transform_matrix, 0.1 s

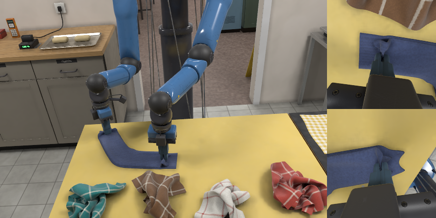R 409 -314 826, 0 0 -100, -89 -46 0, 3. L 579 -76 825, 2 -1 -100, -14 -99 1, 4. Base. Camera 1391 -22 1547, -84 -4 -54, 0 100 -7
right matrix: 0.462 -0.887 0.001 0.409 -0.887 -0.462 0.004 -0.314 -0.003 -0.003 -1.000 0.826; gripper: 0.003
left matrix: 0.991 -0.135 0.023 0.579 -0.135 -0.991 -0.012 -0.076 0.025 0.009 -1.000 0.825; gripper: 0.004
base: 0.000 0.000 0.000

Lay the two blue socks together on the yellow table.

right matrix: 0.462 -0.887 -0.001 0.407 -0.887 -0.462 0.004 -0.313 -0.004 -0.001 -1.000 0.822; gripper: 0.014
left matrix: 0.991 -0.135 -0.001 0.580 -0.135 -0.991 -0.003 -0.075 -0.001 0.003 -1.000 0.821; gripper: 0.019
